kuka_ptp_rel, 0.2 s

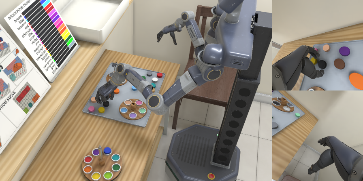R joints 6 12 33 119 16 -100 -33, 402 -342 118, 0 0 -100, 100 0 0, 96, tips 15 -12 123, 21 106 124, 4 106 125, -13 107 122, -28 104 102. L joints 31 57 -77 70 18 -79 77, 620 227 48, 0 0 -100, -79 -61 0, 52, tips 15 -13 124, 24 -80 125, 6 -80 125, -10 -40 66, -21 -39 60. Torso joints 556. Base. Camera 63 1384 1357, 22 -68 -70, -95 -31 0

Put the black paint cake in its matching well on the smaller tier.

L: PTP_REL {A1 -0.14, A2 -0.18, A3 -0.07, A4 -0.18, A5 -0.18, A6 0.16, A7 0.16}
L: GRIP(52.2)
